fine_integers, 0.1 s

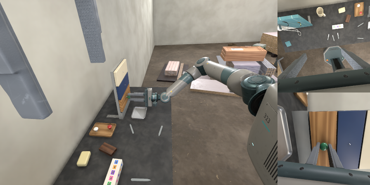R 710 -535 110, 100 -1 0, 0 -17 99, 29. L 561 199 625, 0 0 -100, 0 -100 0, 128. Base. Camera 448 355 691, 18 -84 -51, -98 -16 -8
70977,-53513,10982,13340,11166,13325,2887,56060,19928,62480,-31412,-24,13,12800,0,0,0

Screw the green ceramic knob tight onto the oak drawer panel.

71029,-53519,10914,17593,7212,17566,2301,56074,19965,62471,-31423,-24,-2,12800,7,3,1
